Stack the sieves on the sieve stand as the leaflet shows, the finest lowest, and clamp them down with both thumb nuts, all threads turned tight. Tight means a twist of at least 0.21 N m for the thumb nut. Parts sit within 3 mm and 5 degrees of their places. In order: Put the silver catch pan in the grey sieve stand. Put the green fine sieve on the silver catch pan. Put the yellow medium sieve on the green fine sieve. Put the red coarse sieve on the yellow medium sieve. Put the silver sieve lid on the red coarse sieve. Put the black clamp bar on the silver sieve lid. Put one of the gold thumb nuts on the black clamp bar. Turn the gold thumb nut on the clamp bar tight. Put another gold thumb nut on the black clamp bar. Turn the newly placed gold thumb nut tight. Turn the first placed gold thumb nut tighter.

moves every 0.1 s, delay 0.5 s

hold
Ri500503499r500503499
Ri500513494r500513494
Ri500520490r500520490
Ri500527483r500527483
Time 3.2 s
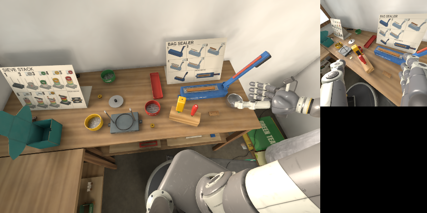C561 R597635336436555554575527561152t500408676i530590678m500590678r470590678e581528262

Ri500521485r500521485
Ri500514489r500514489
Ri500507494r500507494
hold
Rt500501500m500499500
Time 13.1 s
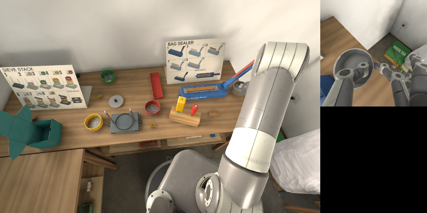C561 R651700390539579548577500436000t500487675i530603673m500506677r470603673e576568318

R499483485
R498474477500499500500
R497469472500498500500e504466472
R494465469500497501500e505461465
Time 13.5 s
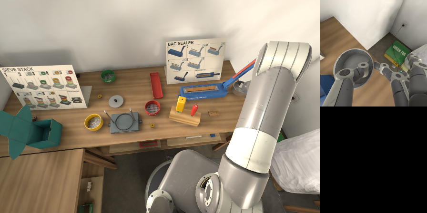C561 R651699390539579548577500436000t500487675i530599675m500506677r470596675e576567318

R490462468500496501500e502461460
R485462469500495501500e502461455
R481463471500493501500
R477464475499489501500
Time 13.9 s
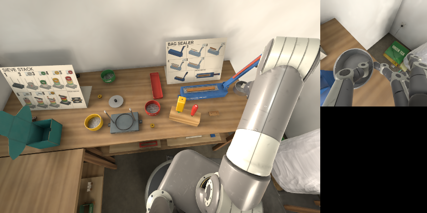C561 R650692384539578548578500437000t500487675i530599675m500506677r470595676e575560314

R473467479499487501500
R474473483500488501500
R477479488500489501500
R479482491500489501500
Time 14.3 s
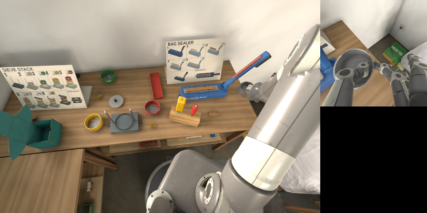C561 R646676370536578551581500441000t500487675i530599675m500506677r470595676e575543297

R480482490500488502500
R479480488500487502500
R479478487500486501500e480490483
R477476487500485501500e478491483
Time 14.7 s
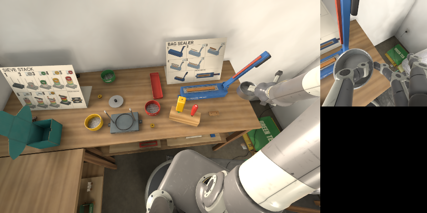C561 R635662361528578556590500456000t500487675i530599675m500506677r470595676e576530276

R474474487499482501500
R476475486499483501500
R481480489499486502500
R488487494500491502500
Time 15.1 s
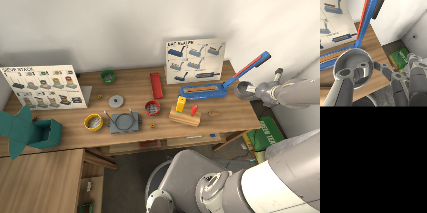C561 R626653356517578560596500472000t500487675i530599675m500506677r470595676e572525263

R495495499500496501500
R499499500
hold
hold
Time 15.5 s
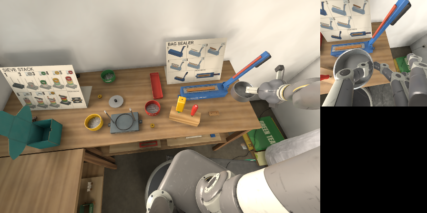C561 R615642350502579562600500496000t500487675i530599675m500506677r470595676e563521255

B500500502
B500500507
B500500514
B501500523
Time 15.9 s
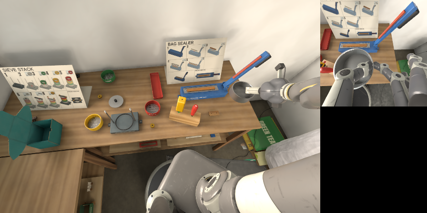C561 R612639348497579561600501504000t500487675i530599675m500506677r470595676e561521252

R499499500500499500500 B501500531
R499499501 B501500538
B501500545
R499500500 B502500552
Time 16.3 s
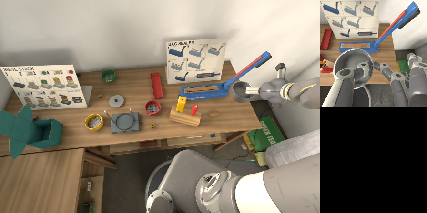C561 R612639348496579561600501504000t500487675i530599675m500506677r470595676e561521252

B502500558
B502500564
B501500569
R499499500 B502500572
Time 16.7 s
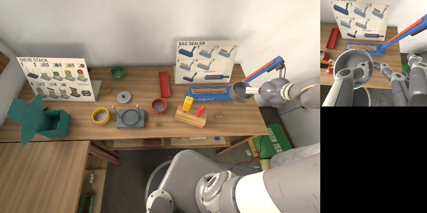C561 R612639349496579561600501505000t500487675i530599675m500506677r470595676e561521252

B502500575
B502500578
B502500580
B502500581
